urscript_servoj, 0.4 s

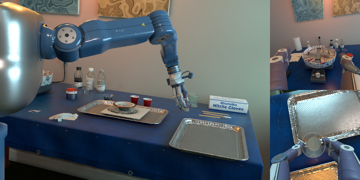R joints 151 71 72 93 76 25, 386 -727 108, -24 -34 -91, -82 57 1, 45, tips 0 -36 146, 12 27 147, -12 25 146. L joints 149 32 130 -35 60 66, 626 230 288, 95 -30 -7, -31 -94 -16, 126, tips 0 75 145, 12 -74 147, -12 -74 147. Torso joints 650. Camera -878 -318 414, 97 -14 -20, -12 -99 8
servoj([2.6332, 1.2445, 1.2642, 1.6207, 1.3242, 0.4277]) # right
rq_move(165) # right
set_thumb([0.000, -0.036, 0.146]) # right
set_index([0.012, 0.027, 0.147]) # right
set_middle([-0.012, 0.025, 0.146]) # right
servoj([2.5932, 0.5596, 2.2676, -0.6084, 1.0502, 1.1558]) # left
rq_move(0) # left
set_thumb([0.000, 0.075, 0.145]) # left
set_index([0.012, -0.074, 0.147]) # left
set_middle([-0.012, -0.074, 0.147]) # left
set_torso([0.650])

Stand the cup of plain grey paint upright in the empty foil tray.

servoj([2.3539, 1.1787, 0.9676, 1.9076, 1.2479, 0.4026]) # right
rq_move(194) # right
set_thumb([0.000, -0.031, 0.145]) # right
set_index([0.012, 0.021, 0.146]) # right
set_middle([-0.012, 0.021, 0.146]) # right
servoj([2.5930, 0.5579, 2.2678, -0.6079, 1.0510, 1.1568]) # left
